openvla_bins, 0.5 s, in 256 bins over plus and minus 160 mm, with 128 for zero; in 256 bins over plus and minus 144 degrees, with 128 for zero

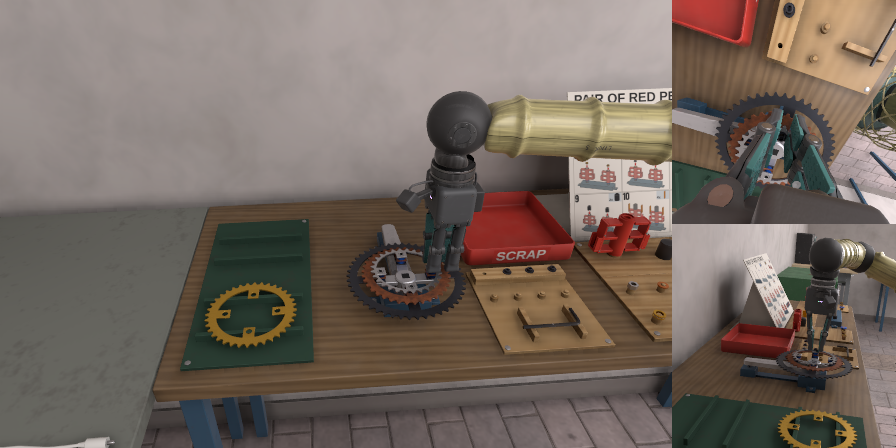R 173 55 762, 2 83 55, 9 55 -83, 15. Camera 558, -2 -84 -55

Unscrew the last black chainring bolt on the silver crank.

124 133 120 129 169 155 34
